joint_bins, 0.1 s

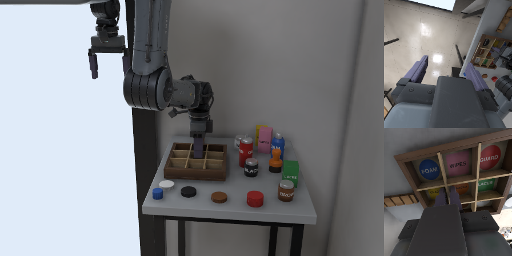R joints -16 -5 11 95 9 -79 69, 314 -304 32, 0 0 -100, -100 -1 0, 14. L joints 111 -8 -130 114 -43 4 -154, 320 -21 288, 0 0 -100, 0 -100 0, 94. Torso joints 653. Base. Camera -831 -408 555, 93 10 -35, 11 -99 0

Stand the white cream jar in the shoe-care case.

127 129 127 133 129 124 128 39 128 128 128 128 128 128 128 255 128 128 128 128
